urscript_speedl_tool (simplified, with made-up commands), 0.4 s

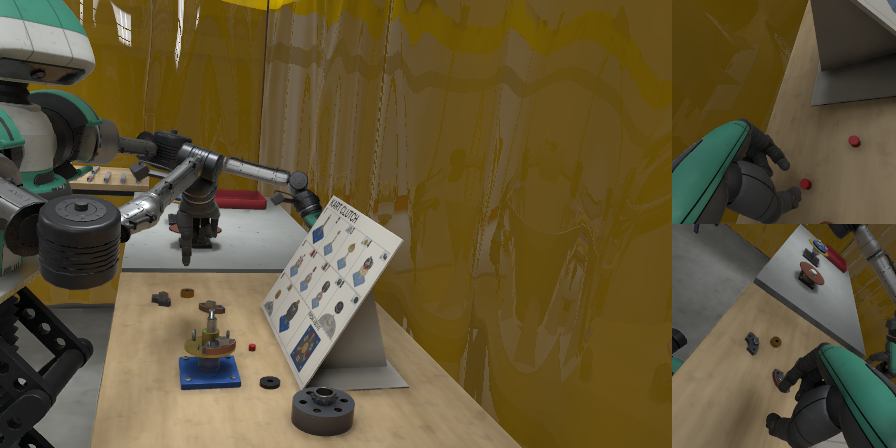R -260 325 1172, -2 100 0, -18 0 98, 15, tips 15 26 124, 15 68 125, 6 43 74, -10 40 66, -21 39 59. L 0 424 1516, 0 100 0, -81 0 59, 11, tips 15 -28 124, 15 -65 125, 6 -44 74, -10 -40 66, -21 -39 60. Base. Camera 1337, 2 20 98, 100 -9 0

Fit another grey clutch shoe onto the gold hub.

right: speedl(in_tool([0.050, 0.178, 0.088, 0.00, -0.02, -0.71]), a=5)
right: rq_move(216)
right: set_thumb([0.000, 0.000, 0.000])
right: set_index([0.000, 0.000, 0.000])
right: set_middle([0.000, 0.000, 0.000])
right: set_ring([0.000, 0.000, 0.000])
right: set_little([0.000, 0.000, 0.000])
left: speedl(in_tool([0.000, 0.000, 0.000, 0.00, 0.00, 0.00]), a=5)
left: rq_move(226)
left: set_thumb([0.000, 0.000, 0.000])
left: set_index([0.000, 0.000, 0.000])
left: set_middle([0.000, 0.000, 0.000])
left: set_ring([0.000, 0.000, 0.000])
left: set_little([0.000, 0.000, 0.000])
set_base([0.000, 0.000, 0.000])
